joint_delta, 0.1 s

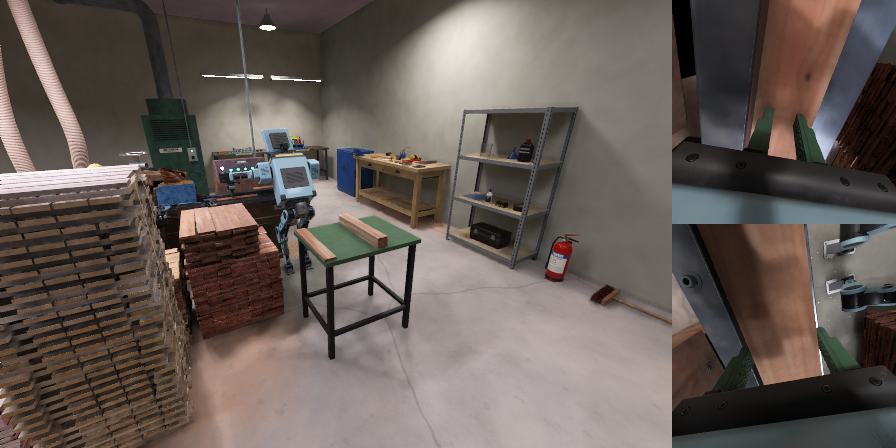R joints 129 7 -96 107 94 -84 9, 392 40 82, 0 -1 -100, -100 0 0, 76. L joints 100 87 -77 106 -93 81 -70, 422 506 20, 0 -1 -100, -100 0 0, 26. Torso joints 318. Base. Camera -2592 836 786, 83 -42 -36, -46 -89 -1

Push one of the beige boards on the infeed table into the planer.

R500498501497501499498490 L491503498468503488466499 B500500500
